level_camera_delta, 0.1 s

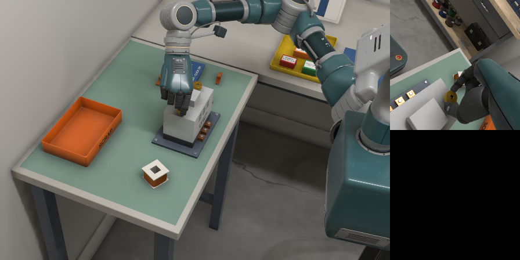R 25 851 924, -1 100 0, 7 0 -100, 10, tips 15 29 124, 16 62 124, 7 45 63, -10 43 56, -22 42 51. Base. Camera 977, 5 71 70, 100 -7 0

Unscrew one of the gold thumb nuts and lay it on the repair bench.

R503501499501442499490t502517495i502486495m500500500r500500500l501500500 B500500500
